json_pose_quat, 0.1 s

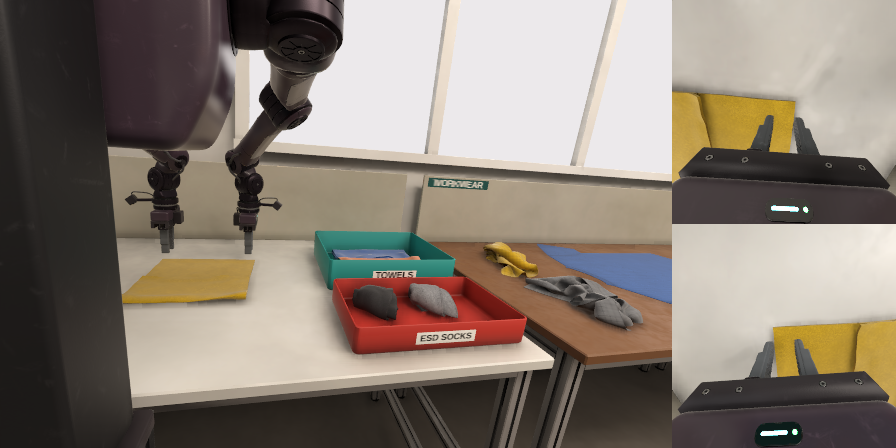R 611 -128 870, 0 0 -100, -100 1 0, 30. L 619 110 870, -1 0 -100, 100 -2 -1, 30. Base. Camera -341 -193 1191, 95 -21 -23, -20 -98 7
{"right": {"position": [0.611, -0.128, 0.870], "rotation": [0.001, 0.702, -0.712, -0.002], "gripper": 0.030}, "left": {"position": [0.619, 0.110, 0.870], "rotation": [0.003, -0.713, -0.701, 0.003], "gripper": 0.030}, "base": [0.000, 0.000, 0.000]}

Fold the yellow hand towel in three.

{"right": {"position": [0.610, -0.128, 0.871]}, "left": {"position": [0.618, 0.110, 0.870]}}
